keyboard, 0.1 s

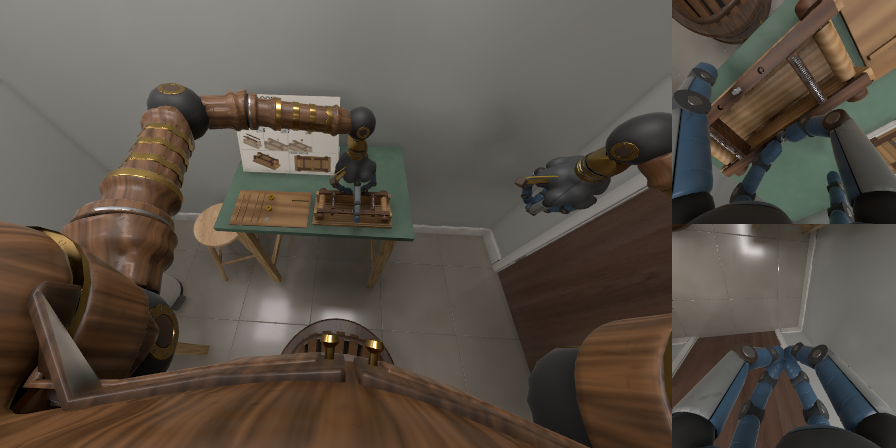R 566 514 387, 19 95 25, 71 -31 64, 5, tips 0 -13 178, 11 0 179, 0 12 178, -12 0 178. L 63 651 541, 0 100 0, -100 0 -6, 13, tips 0 16 164, 122 0 174, 0 -17 163, -121 0 175. Base. Camera 732, 0 85 52, 100 0 0

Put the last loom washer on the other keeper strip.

R> x5 L> r4 z13 thumb 0 3 -1 index 8 0 -5 middle 0 -3 -1 ring -8 0 -5
